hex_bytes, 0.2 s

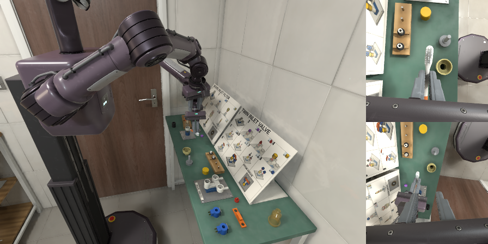R 53 357 774, -3 95 30, -91 10 -41, 32. L 73 567 896, 3 93 -38, -98 -3 -17, 7. Base. Camera 701, 0 49 87, 100 0 0

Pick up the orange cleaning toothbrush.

87C77690B82D726B91B588A286F7E98078C5B84FFF800800800
